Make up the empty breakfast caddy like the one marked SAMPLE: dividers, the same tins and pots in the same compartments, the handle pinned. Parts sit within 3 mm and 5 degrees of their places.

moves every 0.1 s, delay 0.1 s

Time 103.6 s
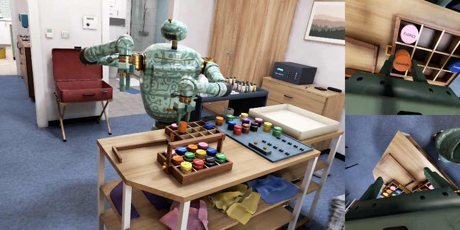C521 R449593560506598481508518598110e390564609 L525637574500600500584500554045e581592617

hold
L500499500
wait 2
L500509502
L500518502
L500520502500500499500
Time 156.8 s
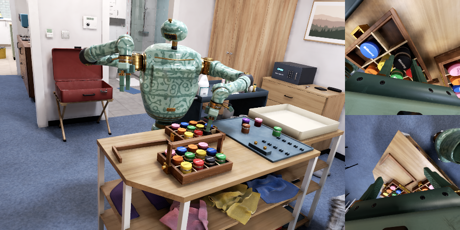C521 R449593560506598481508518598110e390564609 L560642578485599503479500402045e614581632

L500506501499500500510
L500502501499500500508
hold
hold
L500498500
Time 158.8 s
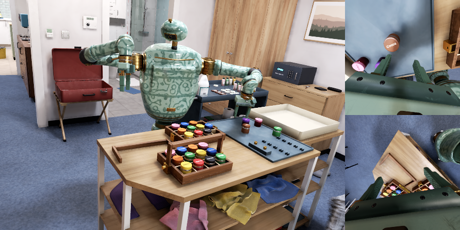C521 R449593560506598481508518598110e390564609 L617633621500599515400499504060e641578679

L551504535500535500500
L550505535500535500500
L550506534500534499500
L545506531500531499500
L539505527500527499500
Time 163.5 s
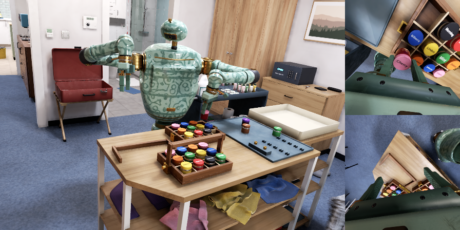C521 R449593560506598481508518598110e390564609 L558631613488599509441500419045e627577645

L500510501
hold
hold
hold
hold
L500509501
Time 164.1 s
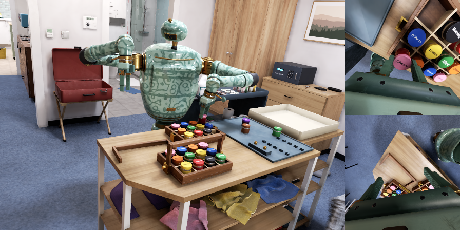C521 R449593560506598481508518598110e390564609 L557636613488599508443499418045e626580644

L500519501501500501500
L500521500
L500518500
L499512501
L500506501500500500510
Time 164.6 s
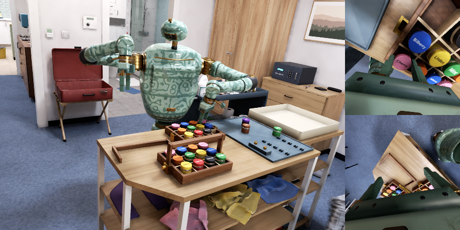C521 R449593560506598481508518598110e390564609 L557645613487599509443500418045e626585645

L500502501500500500507
L500501500
L500500500
L500498500
L500489501
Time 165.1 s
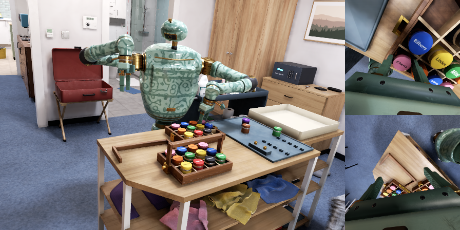C521 R449593560506598481508518598110e390564609 L557646613487599509443500418052e626586645

L503479501500501500500
L517475500500506500500
L534476499499510499500
L549482499498514499500
L558490499498517498500
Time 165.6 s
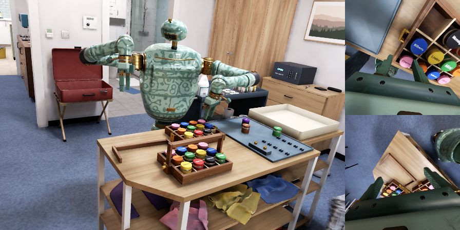C521 R449593560506598481508518598110e390564609 L567636613488599509435499424052e630580650

L562495499499518498500
L562497499499518498508
L562498499498518498500
L563498499498519498500
L563499499498519498500
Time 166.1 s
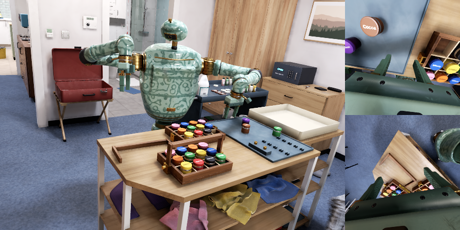C521 R449593560506598481508518598110e390564609 L600633614493599508413498450060e639578670

L562500498498519498500
L562501498498518498500
L563503499498518499500
L562504499497518499500
L562504498497518499500
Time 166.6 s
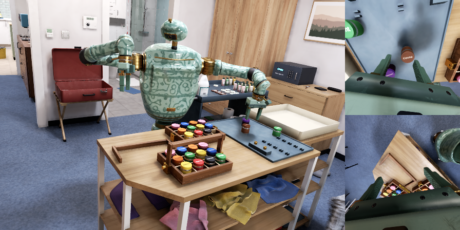C521 R449593560506598481508518598110e390564609 L633634614497600506402498483060e641579682

L561505498497518499500
L559506498497518499500
L553506499498516499500
L544505499498513499500
L531504499498509499500
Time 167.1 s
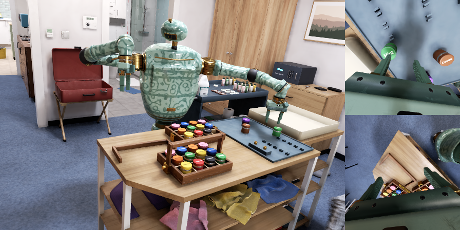C521 R449593560506598481508518598110e390564609 L664636615498600502401498514060e641580682

L521502499499506499500
L511501499
L503501499500501499500
hold
hold
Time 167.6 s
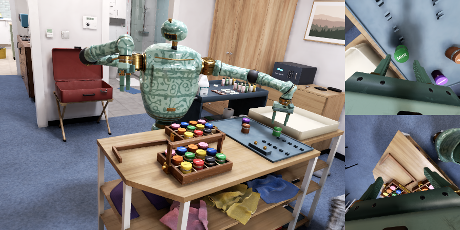C521 R449593560506598481508518598110e390564609 L671637614499600501402499522060e641581679

hold
L501510500499501499500
L501519499
L501521499
L501518500
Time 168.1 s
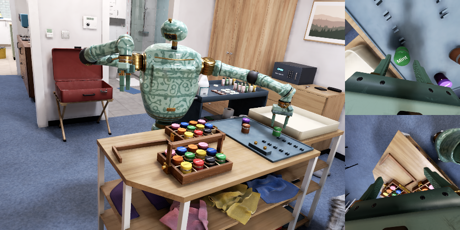C521 R449593560506598481508518598110e390564609 L672642614500600500403500523060e641583679

L500512500
L500507500500500500476
hold
hold
hold
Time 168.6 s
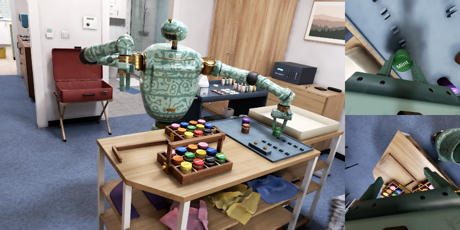C521 R449593560506598481508518598110e390564609 L672647614500600500403500523045e640585678

L500498501
L500488501
L499476500
L496462499
L490454498
L474457495500500500500
